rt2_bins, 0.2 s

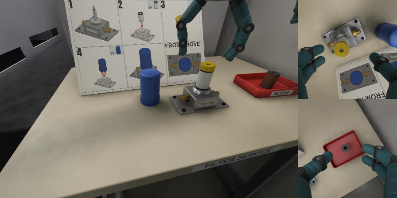R 553 -394 202, 38 -11 -92, -28 -96 0, 52, tips 0 -35 145, 12 34 147, -12 34 146. L 489 -126 143, 1 0 -100, 27 96 0, 80, tips 0 49 146, 12 -48 147, -12 -48 146. Base. Head 0 35. Camera 195 0 219, 82 0 -58, 0 -100 0

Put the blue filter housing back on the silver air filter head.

0 128 128 128 128 128 128 150 128 128 128 128 128 128 128 128 128 129 152 128 128 129 171 93 128 128 128 128 128 128 128 128 128 128 128 128 128 128
